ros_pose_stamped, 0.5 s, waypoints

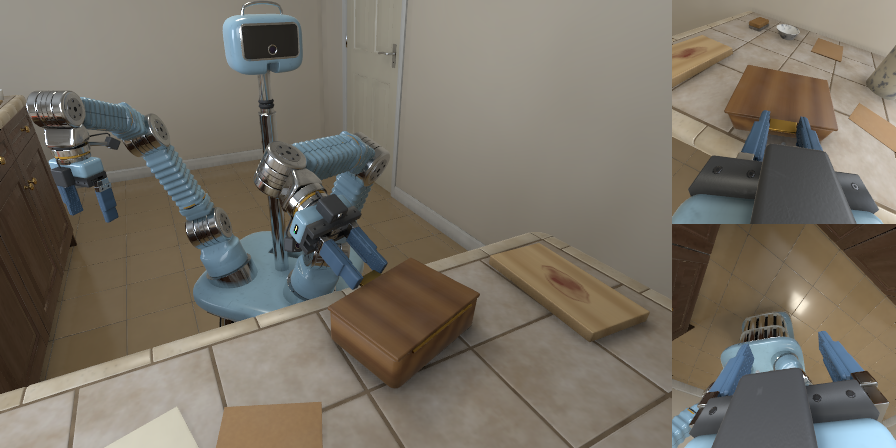R 424 -203 925, 0 0 -100, 0 -100 0, 94. L 523 452 984, 43 79 -43, 88 -47 0, 40. Camera 975 576 1320, -82 -30 -48, -34 94 -1
right_pose: {position: {x: 0.4245, y: -0.2026, z: 0.9247}, orientation: {x: 1.000, y: 0.000, z: -0.001, w: 0.000}}
right_gripper: {position: 0.0940}
left_pose: {position: {x: 0.5232, y: 0.4524, z: 0.9843}, orientation: {x: -0.727, y: -0.434, z: -0.457, w: 0.273}}
left_gripper: {position: 0.0399}

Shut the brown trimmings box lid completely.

right_pose: {position: {x: 0.4244, y: -0.2024, z: 0.9248}, orientation: {x: 1.000, y: 0.000, z: 0.000, w: 0.000}}
left_pose: {position: {x: 0.5273, y: 0.4387, z: 0.9840}, orientation: {x: -0.691, y: -0.487, z: -0.437, w: 0.307}}
left_gripper: {position: 0.0377}
